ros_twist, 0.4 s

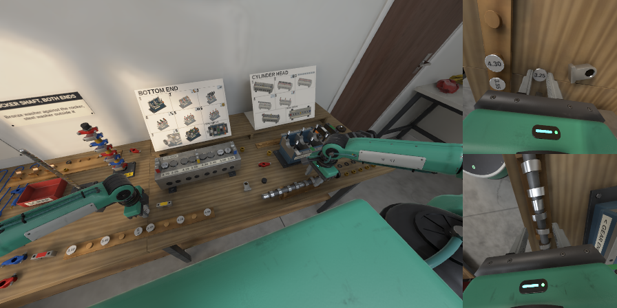R 361 -496 878, 0 0 -100, 100 -2 0, 52. L 486 241 813, 0 0 -100, 100 -3 0, 29. Base. Camera 128 -27 1478, 62 -22 -76, -33 -94 0

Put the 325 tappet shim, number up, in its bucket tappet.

right_twist: {linear: {x: 0.000, y: 0.000, z: 0.000}, angular: {x: 0.00, y: 0.00, z: 0.00}}
right_gripper: {position: 0.052}
left_twist: {linear: {x: 0.003, y: -0.006, z: 0.090}, angular: {x: 0.00, y: 0.00, z: 0.00}}
left_gripper: {position: 0.022}
cmd_vel: {linear: {x: 0.000, y: 0.000}, angular: {z: 0.000}}
